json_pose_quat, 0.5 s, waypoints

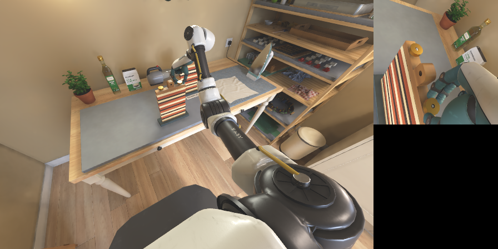R 625 -302 292, 0 0 -100, 66 76 0, 20, tips 15 28 124, 24 64 125, 6 63 125, -10 40 65, -22 39 59. Base. Head -29 49. Camera 81 -41 666, 55 -31 -78, -48 -88 2
{"arm": {"position": [0.625, -0.302, 0.292], "rotation": [0.002, 0.350, 0.937, -0.001], "gripper": 0.020, "thumb": [0.015, 0.028, 0.124], "index": [0.024, 0.064, 0.125], "middle": [0.006, 0.063, 0.125], "ring": [-0.010, 0.040, 0.065], "little": [-0.022, 0.039, 0.059]}, "base": [0.000, 0.000, 0.000], "head": [-0.498, 0.850]}

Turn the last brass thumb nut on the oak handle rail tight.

{"arm": {"rotation": [0.000, 0.480, 0.877, -0.001], "gripper": 0.005, "thumb": [0.016, 0.035, 0.123], "index": [0.023, 0.059, 0.124], "middle": [0.006, 0.060, 0.124], "ring": [-0.010, 0.040, 0.060], "little": [-0.021, 0.040, 0.055]}}
